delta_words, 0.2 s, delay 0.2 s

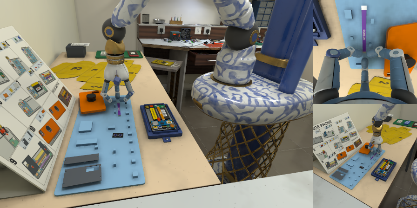R -130 341 652, 0 100 0, -95 0 31, 14, tips 0 -15 133, 13 7 132, -13 7 133. Base. Camera 360, 2 47 88, 100 -5 0

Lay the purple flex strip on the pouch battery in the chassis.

R right 1 down 5 near 1 open 1i500500500m500500500 B500500500
